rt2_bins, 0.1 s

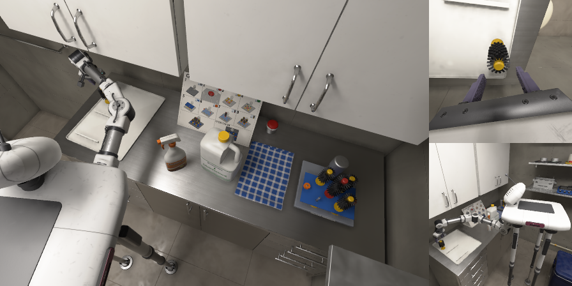R 905 237 144, 28 0 -96, 1 100 0, 66. Base. Camera -29 -446 1124, 53 2 -85, 9 -100 3

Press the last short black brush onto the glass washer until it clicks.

0 128 128 128 128 128 128 103 128 128 128
